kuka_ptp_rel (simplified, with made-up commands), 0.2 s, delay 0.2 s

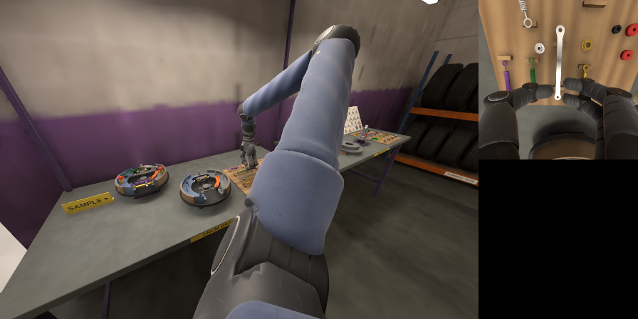R joints 25 130 -65 101 -50 29 -52, 234 -951 78, 0 0 -100, -68 73 0, 14, tips 0 -19 158, 15 17 160, -15 18 160. Torso joints 599. Base. Head -76 27. Camera 73 -99 577, 22 -86 -46, -97 -24 0

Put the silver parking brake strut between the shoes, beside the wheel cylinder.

PTP_REL {A1 -0.15, A2 -0.34, A3 -0.43, A4 -0.10, A5 0.38, A6 -0.44, A7 -0.42}
GRIP(14.7)
